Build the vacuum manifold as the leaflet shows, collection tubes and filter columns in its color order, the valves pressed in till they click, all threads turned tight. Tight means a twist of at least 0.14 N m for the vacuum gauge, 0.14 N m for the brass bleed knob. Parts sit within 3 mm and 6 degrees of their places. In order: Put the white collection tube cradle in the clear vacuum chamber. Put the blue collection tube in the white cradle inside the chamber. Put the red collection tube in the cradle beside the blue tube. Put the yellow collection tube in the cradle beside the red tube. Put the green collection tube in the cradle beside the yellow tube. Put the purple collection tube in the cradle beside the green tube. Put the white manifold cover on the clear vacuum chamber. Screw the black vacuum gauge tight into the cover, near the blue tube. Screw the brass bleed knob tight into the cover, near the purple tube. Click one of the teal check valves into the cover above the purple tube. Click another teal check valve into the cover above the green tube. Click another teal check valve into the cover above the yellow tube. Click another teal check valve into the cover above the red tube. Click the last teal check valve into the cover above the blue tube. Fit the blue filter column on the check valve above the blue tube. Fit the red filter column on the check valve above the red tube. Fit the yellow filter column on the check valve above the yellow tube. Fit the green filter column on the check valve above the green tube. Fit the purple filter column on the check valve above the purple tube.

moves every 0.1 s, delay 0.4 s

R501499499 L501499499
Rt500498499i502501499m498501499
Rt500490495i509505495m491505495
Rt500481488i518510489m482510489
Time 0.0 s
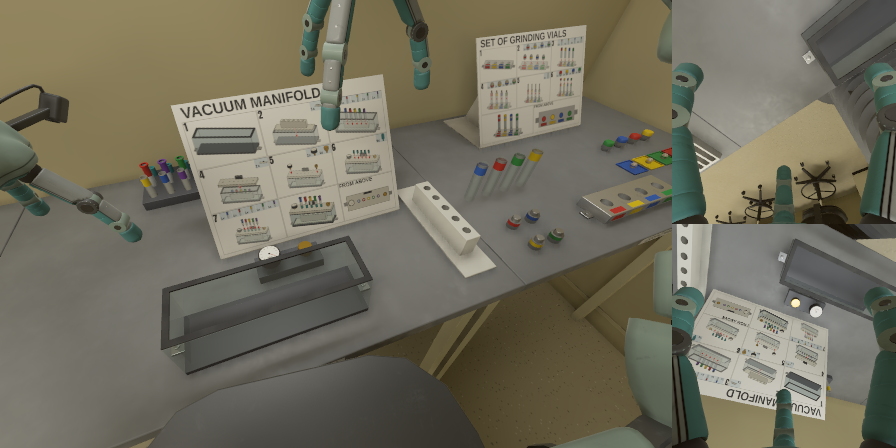C546 R509528336500600500402500479142t500418647i571541647m429541647e572494316 L426559303500600500598500521142t500582647i571459647m429459647e373522263 E488545

Rt500476483i522512484m478513484
Rt500481485i517510486m483510486
Rt500490490
Rt500497496
Ri502501498m498501498
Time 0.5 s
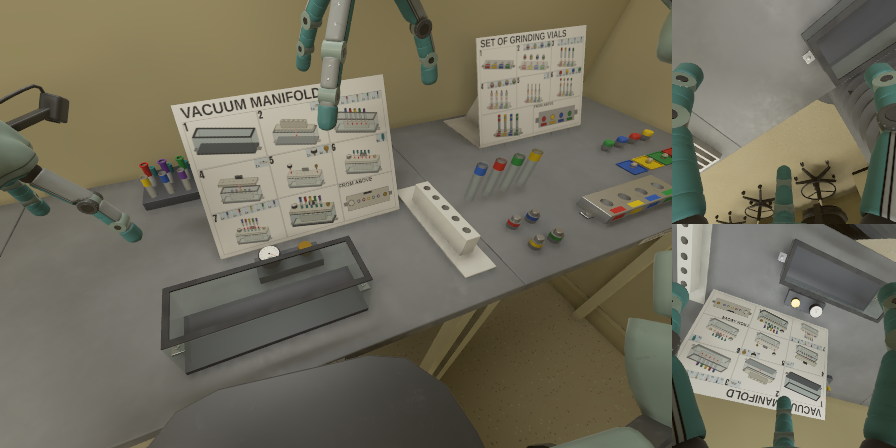C546 R509528336500600500402500479142t500405639i582547641m418547641e572494316 L426559304500600500598500521142t500582647i571459647m429459647e373522263 E488545

Rt500501501i500500499m500500499
R505505501500493500500t500509508i491495506m509495506 L495496496
R511513505500481500500t500512510i488493508m511494508 L487492491
R518525510500466500500t500511509i489494508m511494508 L474486485
R524534513500453500500t500513509i490494508m510494508 L464482479
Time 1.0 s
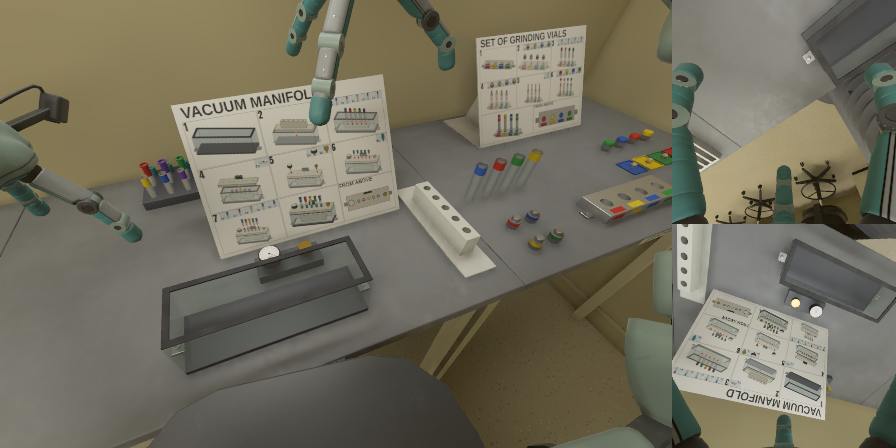C546 R509528336500600500402500479142t500392627i595555629m405555629e572494316 L426559304500600500598500521142t500582647i571459647m429459647e373522263 E488545

R528540516500445500500t500512508i490495508m511494508 L456479475
R529542517500442500500t500511507i490494507m511494508 L454478474
R529542518500442501500t500509505i490494506m510494506 L453477474
R529542518500442501500t500507503i496497503m504497503 L454477474500500501500
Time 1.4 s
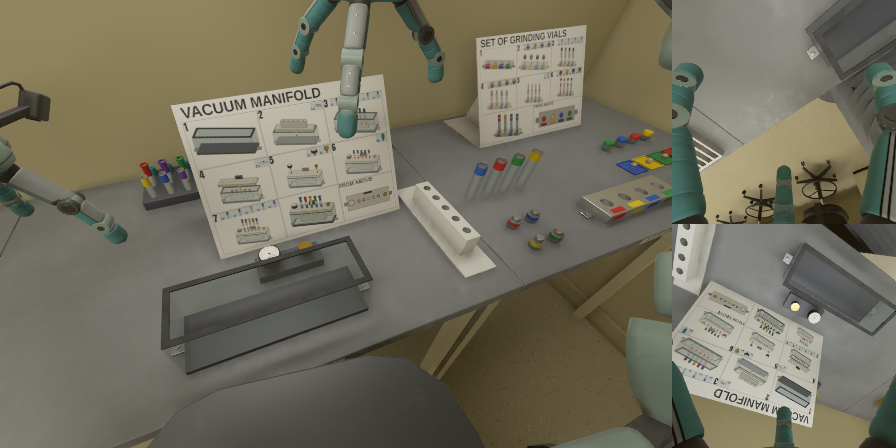C546 R512533338500600500408500460142t500402636i585549636m415550636e575496317 L421557301500600500598500521142t500582647i571459647m429459647e371521258 E488545

R530543518500442500500i497498502m504497502 L454478474
R530542517501441500500t500499500i497499501 L455478474
R530543517501441500500t500499500 L460480477
R529542517500441500500t500497499i497498501m502499501 L467484481
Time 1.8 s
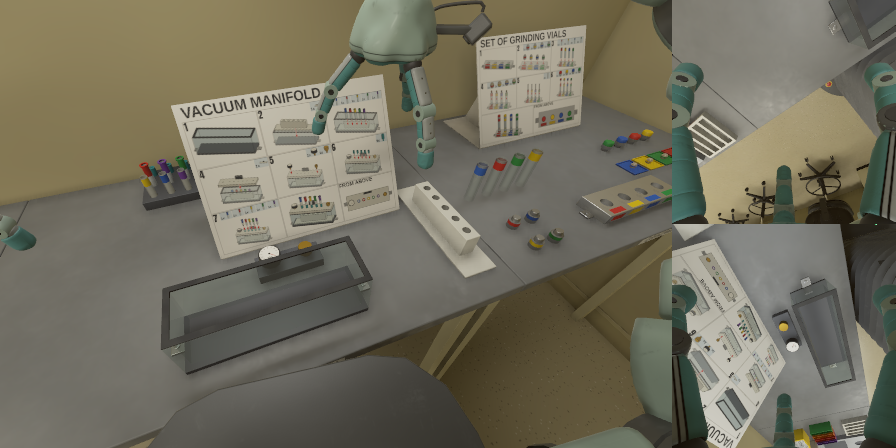C546 R522547344500600500454500411142t500415645i574543644m426543645e586504319 L405550293501600500598499521142t500582647i571459647m429459647e366519242 E488545

R529542518500442500500t500506502i490494503m511494503 L479489488
R529542518500441500500t500502500i500499500m501500500 L490494494
R530543518500441501500i502501499
R530543518500441501500m495503498
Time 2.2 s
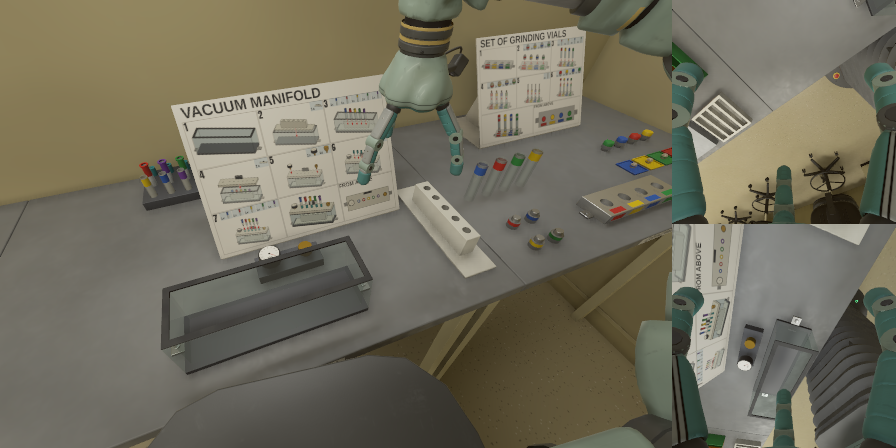C546 R532563351500600500525500403142t500418646i570541646m430540647e595513319 L389542284501600500598499521142t500582647i571459647m429459647e365517227 E488545

R529542518501442501500
R529541518501442500500i501501500
R525537515501448500500
R521530512501457500500
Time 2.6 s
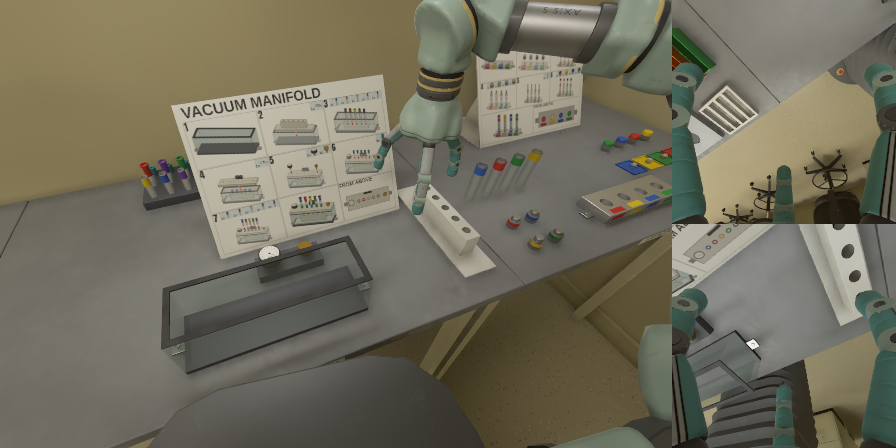C546 R542579358500600499583499444139t500420647i567538647m434539648e601520319 L383540282500600500598500521142t500582647i571459647m429459647e365516223 E488545

R514520507500472500500
R508509504501485500500
hold
R501499499
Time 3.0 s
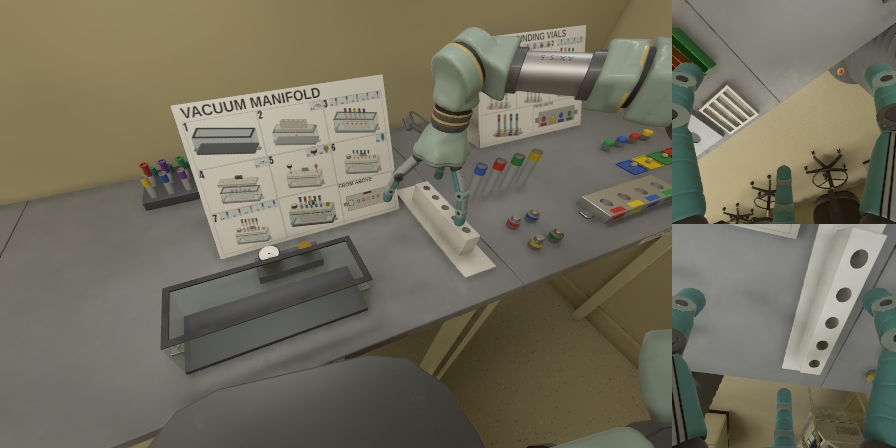C546 R552594364500600499599500510142t500420646i570540646m431540647e605527319 L383540281500600500598500521142t500582647i571459647m429459647e365516223 E488545

hold
hold
hold
hold
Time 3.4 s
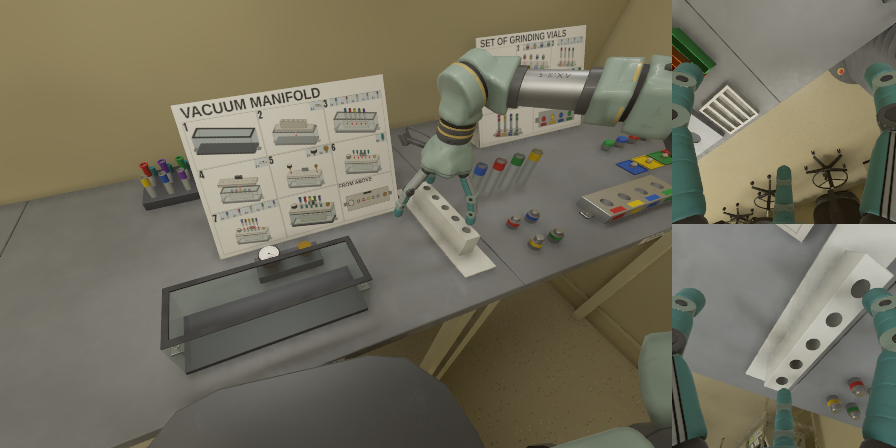C546 R555599366500600500594500535142t500420646i570540647m431540646e607530318 L383540281500600500598500521142t500582647i571459647m429459647e365516223 E488545

hold
R501498498 L501497498
hold
L501497498
R501498499
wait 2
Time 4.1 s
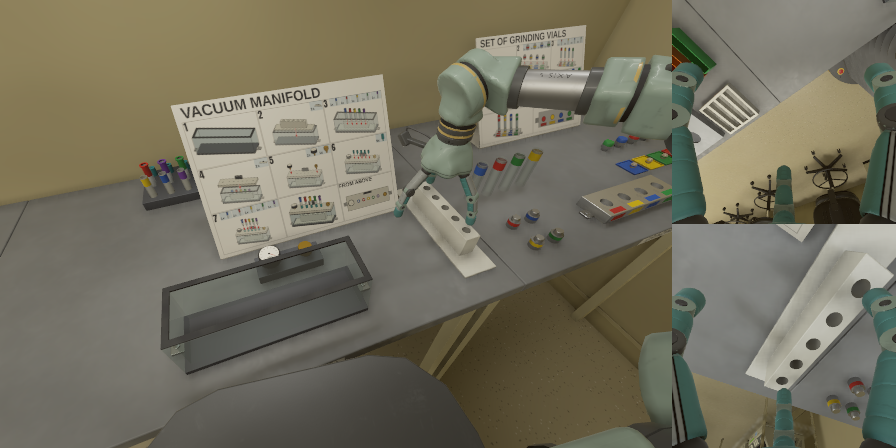C546 R555599366500600500594500535142t500420646i570540647m431540646e607530318 L383540281500600500598500521142t500582647i571459647m429459647e365516223 E488545

R500500499
R499505499
R498511498
R499514498
R500513499
R501512499499500500500
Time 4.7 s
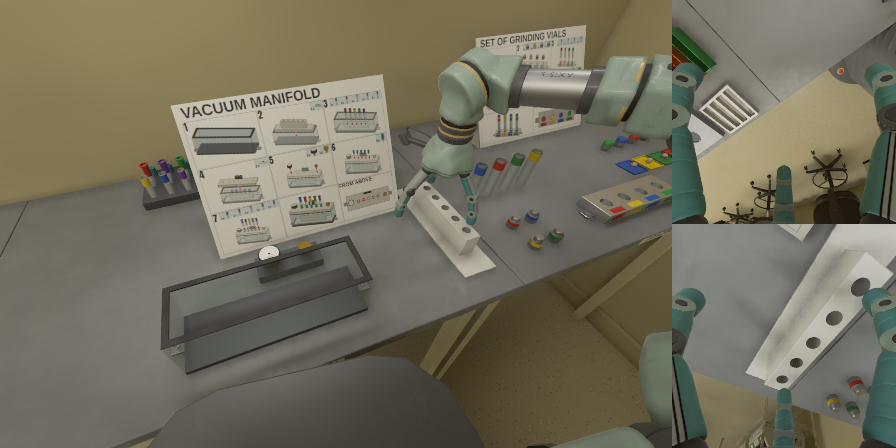C546 R556599366500600500594500535142t500420646i570540647m431540646e607530318 L383540281500600500598500521142t500582647i571459647m429459647e365515223 E488545

R501511499t500506500i496498500m504498500
R500507499i499500500m501499500
Rt500506500
R500501499t500502501i493497503m507496503
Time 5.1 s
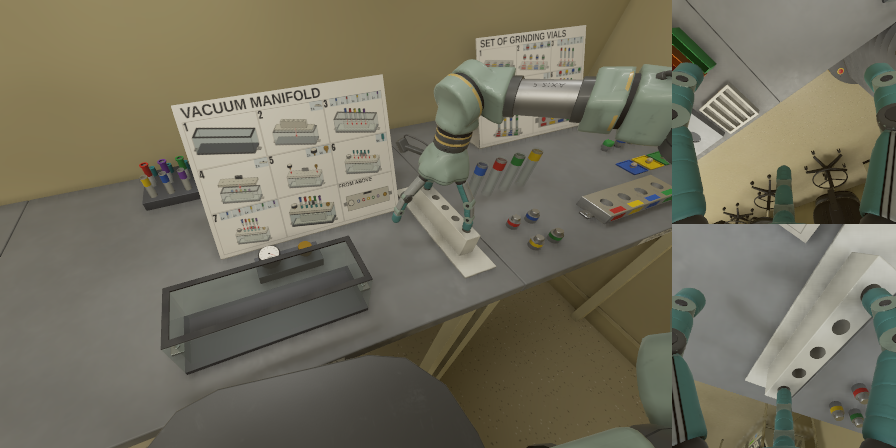C546 R555603366500600500594500535142t500420646i570540647m431540646e607532319 L383540281500600500598500521142t500582647i571459647m429459647e365515223 E488545

R501501499t500512504i477487506m523487506
Rt500526504i460477505m540477505
Rt500535501i447471500m553471499
Rt500527499i447475499
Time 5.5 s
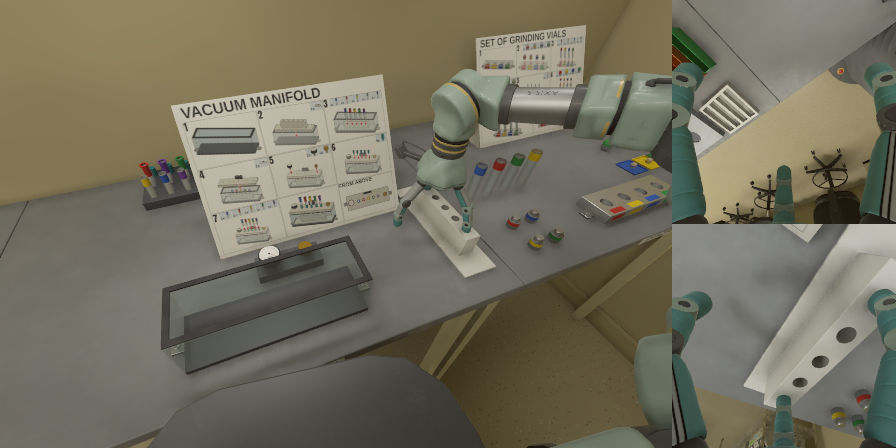C546 R555606366500600499594500535142t500426646i571541646m430540645e606533320 L383540281500600500598500521142t500582647i571459647m429459647e365515223 E488545

Ri448480499m553480498
Rt500501500i450486499m550486499
Rt500465498i498509499m501510499
Ri497511498m502512499
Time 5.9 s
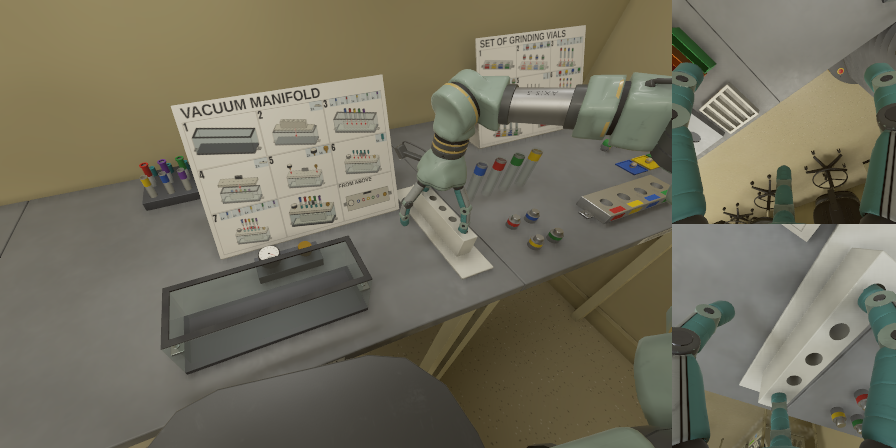C546 R555606366501600500594500535117t500449650i568529648m432529647e606533320 L383540281500600500598500521142t500582647i571459647m429459647e365515223 E488545

R500498498i496512498m503513499
R501486499500500501500i495508499m505509500
R501469499t500497499i492507500m508507500
R501450499i490506500m510507500
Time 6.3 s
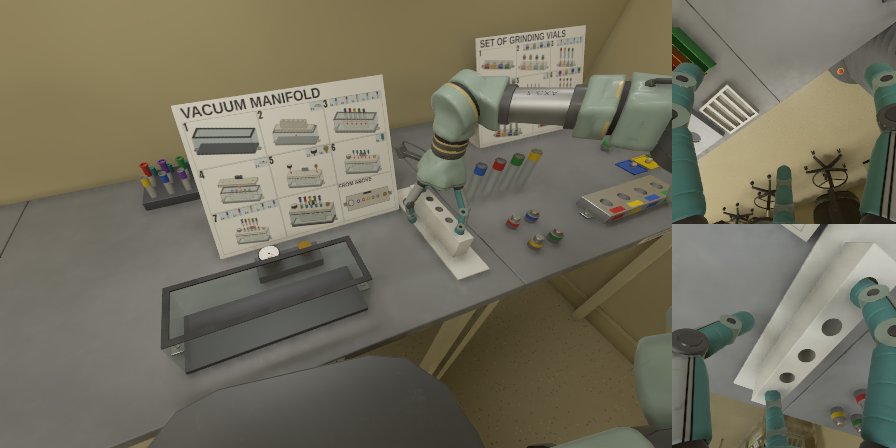C546 R555606366501600500594499535119t500445650i569526647m431525647e606534320 L383540281500600500598500521142t500582647i571459647m429459647e365515223 E488545

R500437499i489505501m511505500
R499431498i488502502m512502502
R497430497500498499500i487500503m513499503
R490433492500494499500i486498504m515497504
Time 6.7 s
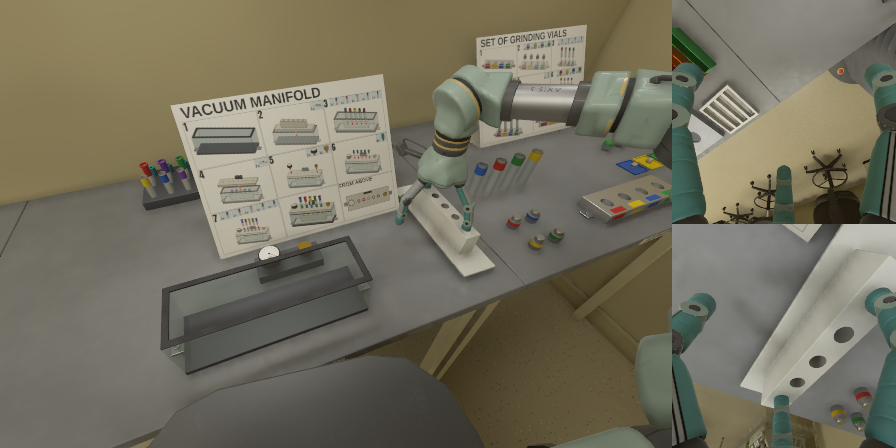C546 R555603366500600499594500535137t500428647i569537644m431537645e606532319 L383540281500600500598500521142t500582647i571459647m429459647e365515222 E488545

R481439485500488499500i485496504m516496504
R468453475500481500500i483495505m517495504
R458469466501474500500i482494505m517494505
R451487461500470500500i481493505m519493505
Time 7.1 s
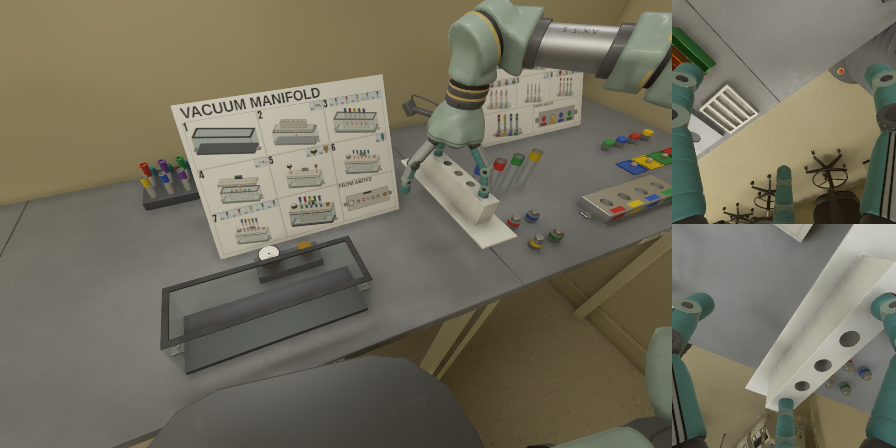C546 R555581366499600499594501535141t500427647i569543643m431543643e605520316 L383540281500600500598500521142t500582647i571459647m429459647e365515223 E488545

R448499460500469499500i480493505m520493505
R447507460500468499500i479493505m521494505
R447510459500468500500i478494504m522494504
R448510459500468500500i477495504m523495504
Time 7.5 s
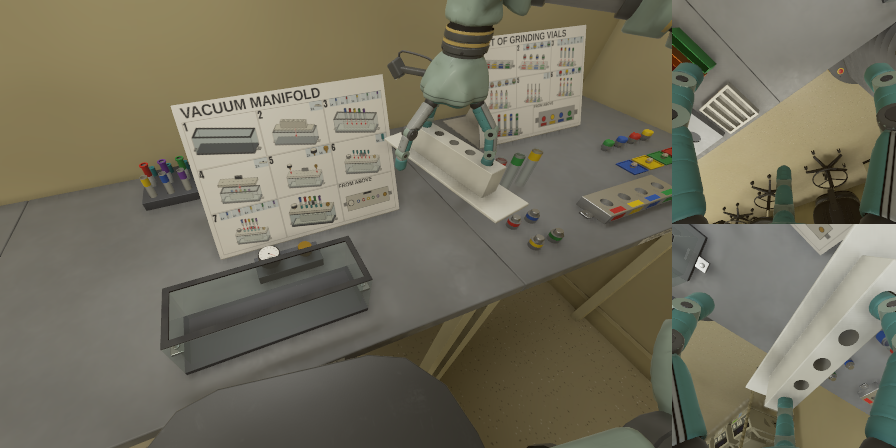C546 R545564359499600499584501554139t500427647i569541644m431541644e600510315 L383540281500600500598500521142t500582647i571459647m429459647e365515223 E488545

R448510459500468500500i476495504m524495504
R448510459500468500500i475495504m525495504
R448510459500468501500i474495504m526495504
R449510459500469501500i473495504m527495504
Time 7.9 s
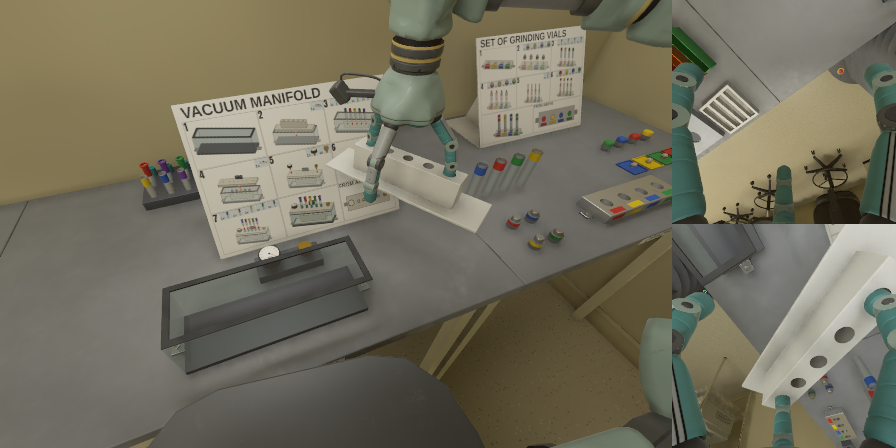C546 R526565345501600500557500582137t500427647i569537645m431538645e591508319 L383540281500600500598500521142t500582647i571459647m429459647e365515223 E488545

R449510459500469501500i472495504m528495504
R449511459500469501500i471495504m529495504
R451511461500469501500i470495504m530495504
R460512467500474500500i469495504m531495504
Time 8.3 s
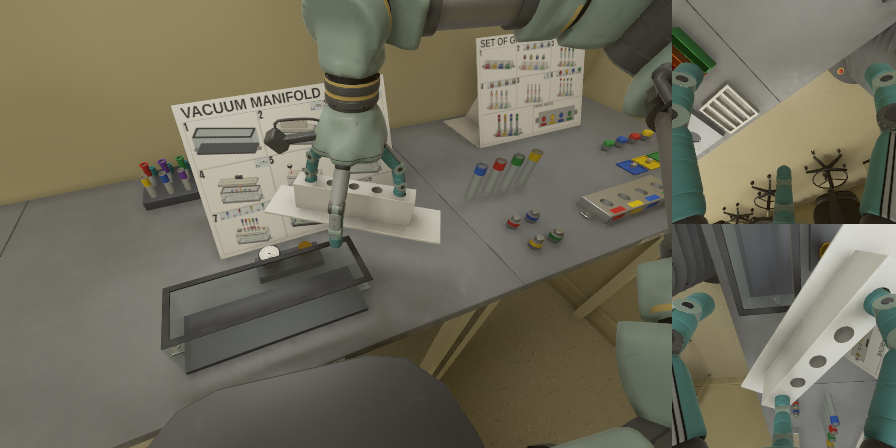C546 R507570331501600500521500598136t500427647i568537645m432537645e577508324 L383540281500600500598500521142t500582647i571459647m429459647e365515223 E488545

R470512476500481501500i468495504m532495504
R484508486501490501500i467495503m533494503
Ri466495503m534494503
R501499498i465495503m535494503
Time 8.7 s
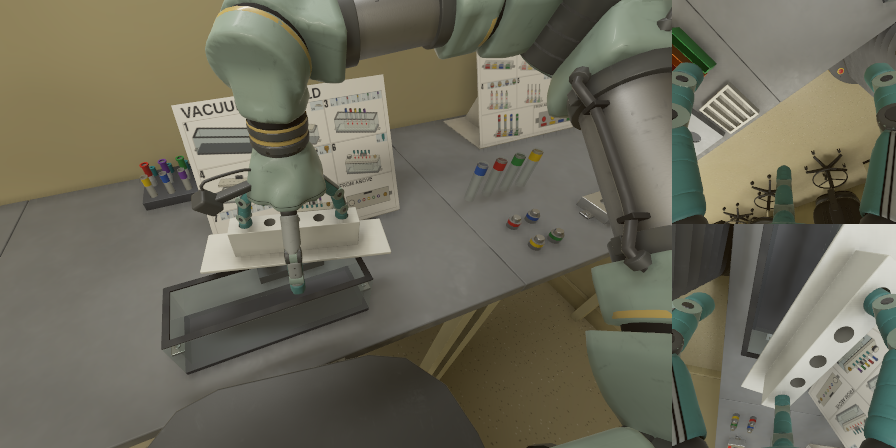C546 R488574317501600499482501598136t500427647i568537645m432537645e558508327 L383540281500600500598500521142t500582647i571459647m429459647e366515223 E488545

Ri464495503m536494503
R502498499500500500500i463495503m537494503
Ri462495503m538494503
Ri461495502m539494502
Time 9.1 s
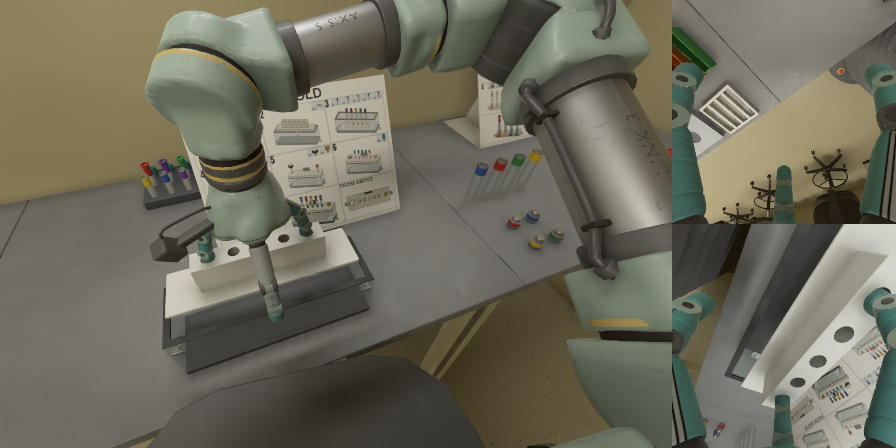C546 R480578310501600500465500594136t500427647i568537645m432537645e548510327 L383540281500600500598500521142t500582647i571459647m429459647e366515223 E488545

Ri460494502
Ri459494502m540494502
Ri458494502m541494502
Ri457494502m542494502
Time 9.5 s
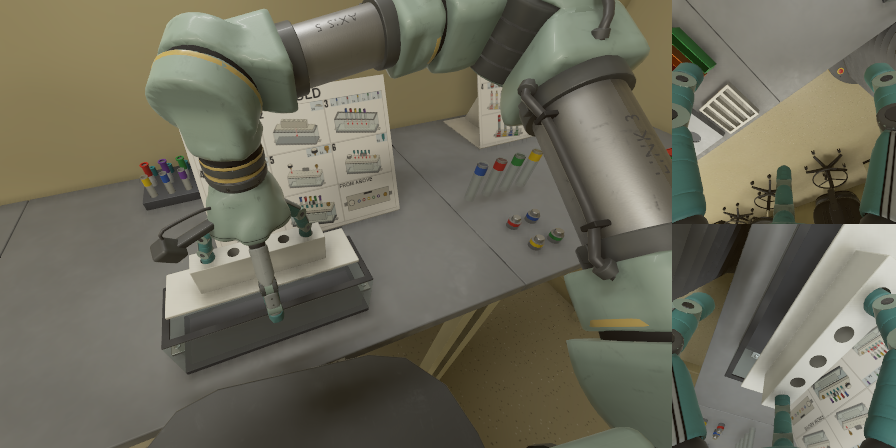C546 R480578310501600499465501594136t500427647i568537645m432537645e548510327 L383540281500600500598500521142t500582647i571459647m429459647e366515223 E488545

Ri456494501m543494501
R503499494501500501500i455494501m544494501
R505500489502500501500m545494501
R506501485503500501500i454494501m546494501
R506501486i453494501
R504501490m547494501
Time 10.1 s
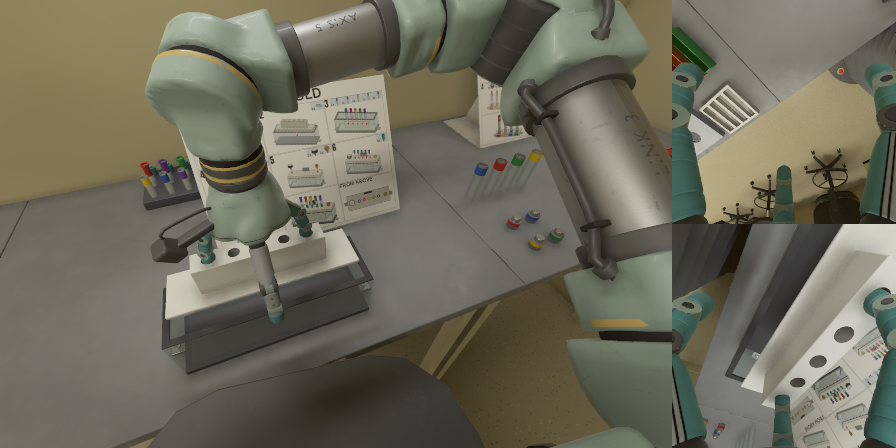C546 R480578310501600499465501594136t500427647i568537645m432537645e548510327 L383540281500600500598500521142t500582647i571459647m429459647e366515223 E488545

R503501495i452494501
R501502498i451495500m548494500
R501504499m549494500
R501505499i450494500
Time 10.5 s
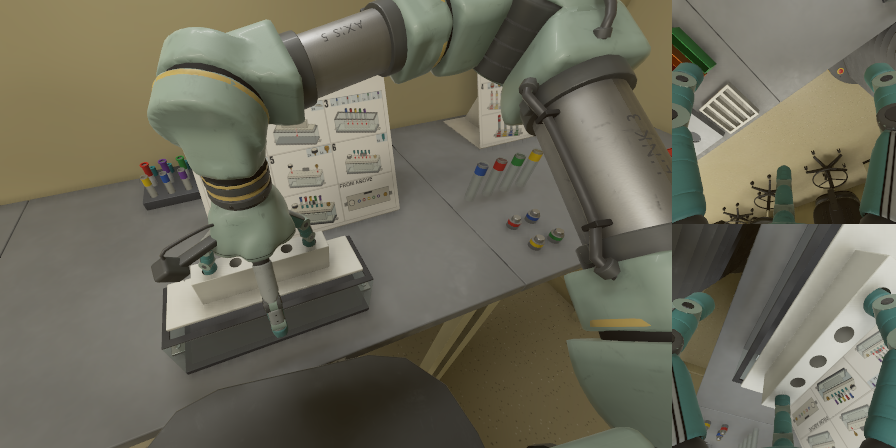C546 R482579306500600502465498594136t500427647i568537645m432537645e548510327 L383540281500600500598500521142t500582647i571459647m429459647e366515223 E488545

R502504499m550494500
Ri449494500m551494500
Ri448494500
Rm552494500
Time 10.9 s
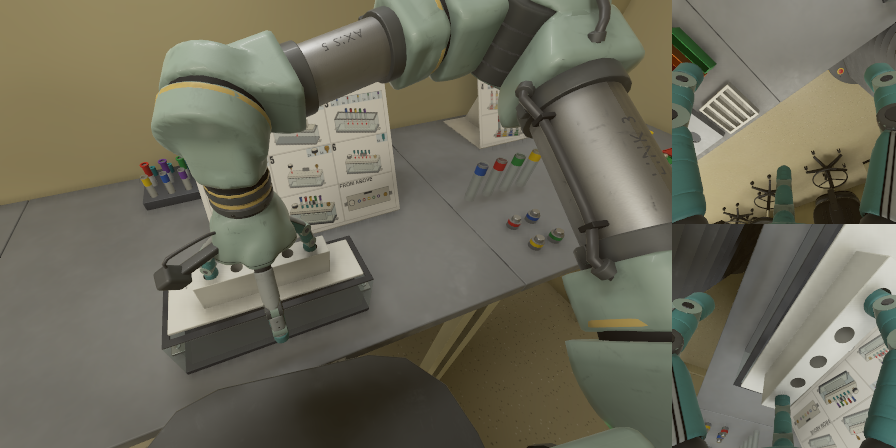C546 R482581306500600501466499594136t500427647i568538645m432537645e548511327 L383540281500600500598500521142t500582647i571459647m429459647e366515223 E488545

Ri447494500
Rm553494500
R501498499m553495500
Rm553495499
Ri447494499
hold
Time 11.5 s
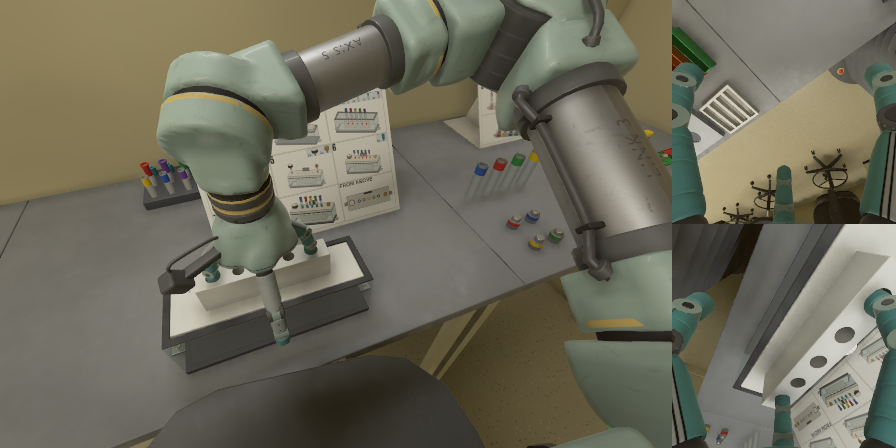C546 R482583306500600501465499594136t500427647i568538645m432537645e548512328 L383540281500600500598500521142t500582647i571459647m429459647e366515223 E488545

R501499499
R501509499i446495499
R501521499
R502531499m553494499
R502535499501500500500
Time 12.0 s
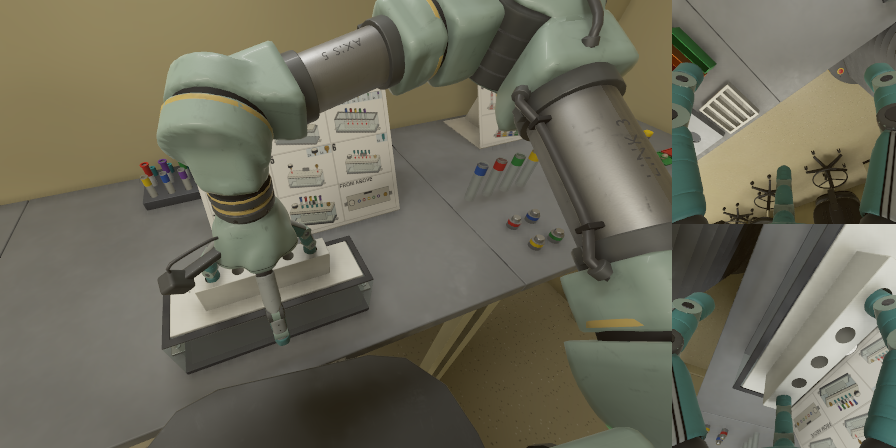C546 R482583305500600501465499594137t500427647i568538645m432539645e547512328 L383540281500600500598500521142t500582647i571459647m429459647e366515223 E488545

R502535499
R501532498
R501524498
R501516499i446495499
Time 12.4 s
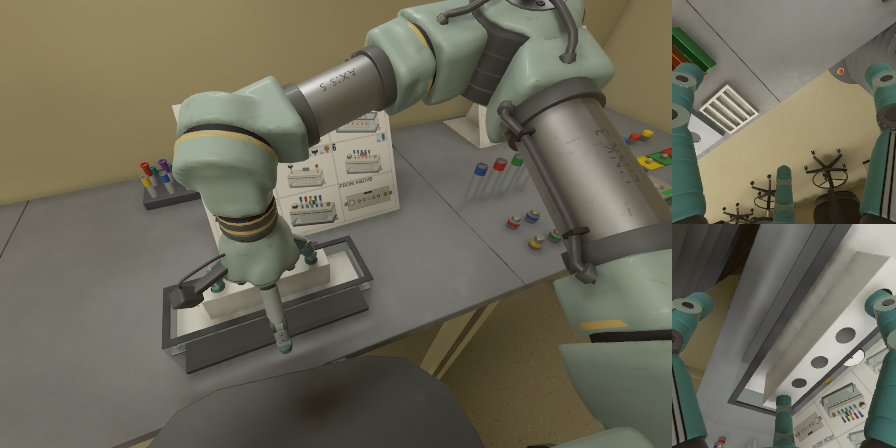C546 R482591306500600501465499594137t500427647i568539645m432539645e546516329 L383540281500600500598500521142t500582647i571459647m429459647e366515223 E488545

hold
hold
R502498499m554494499
hold
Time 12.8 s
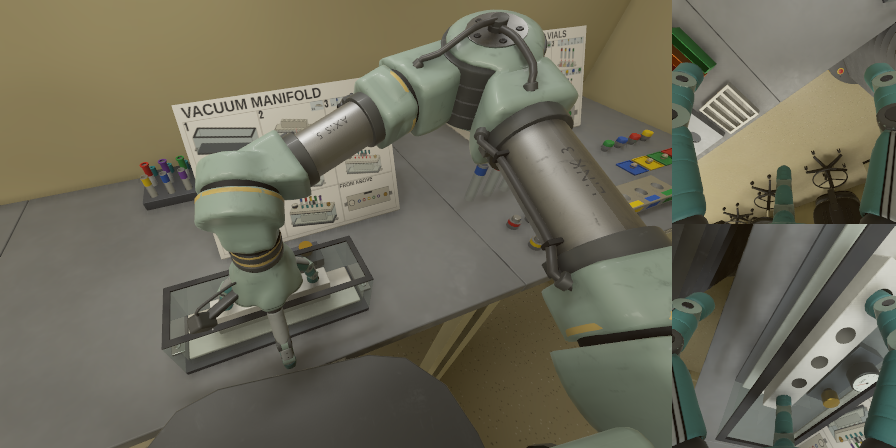C546 R482602305500600502465499594137t500427647i568539645m432539645e544524332 L383540281500600500598500521142t500582647i571459647m429459647e366515223 E488545

hold
R501497498t500490499i454501505m545501505
Rt500484495i464507504m535506504
R501497498t500476488i476512501m523512501
Rt500480488i481512499m519511499
Rt500487492i484512498m516511499
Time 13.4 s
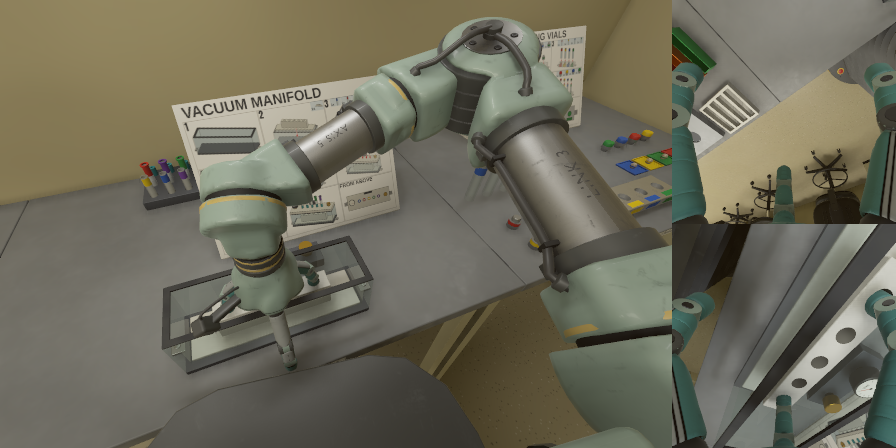C546 R482604305500600502465498594137t500427647i568539645m432539645e544525332 L383540281500600500598500521142t500582647i571459647m429459647e366515223 E488545

R501499501t500495497i489508499m513510499
Ri492507499m510508499
Ri496506498m506507498
Rt500501500i499505498m503506498
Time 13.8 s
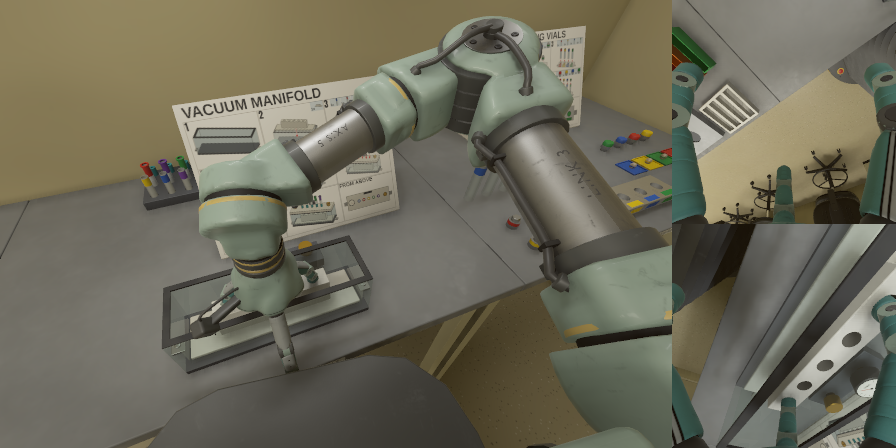C546 R482603305500600502465498594142t500404637i568548644m431549644e544525332 L383540281500600500598500521142t500582647i571459647m429459647e366515223 E488545

Ri502505497m499505497
Ri505505496m496505496
Ri508505495m493505495
Ri510505495m490505495
